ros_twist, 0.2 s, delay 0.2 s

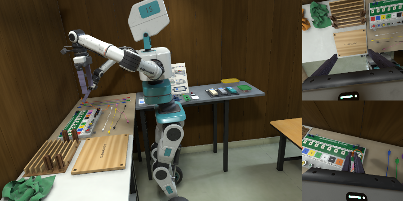R 631 -215 926, 58 23 -78, 18 -97 -15, 11. L 410 379 1189, 0 0 -100, 0 -100 0, 128. Base. Camera 100 1493 1481, -1 -94 -34, -99 5 -10

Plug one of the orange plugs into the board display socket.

right_twist: {linear: {x: 0.016, y: -0.021, z: -0.096}, angular: {x: -0.07, y: -0.13, z: 0.13}}
right_gripper: {position: 0.007}
left_twist: {linear: {x: 0.000, y: 0.000, z: 0.000}, angular: {x: 0.00, y: 0.00, z: 0.00}}
left_gripper: {position: 0.128}
cmd_vel: {linear: {x: 0.000, y: 0.000}, angular: {z: 0.00}}
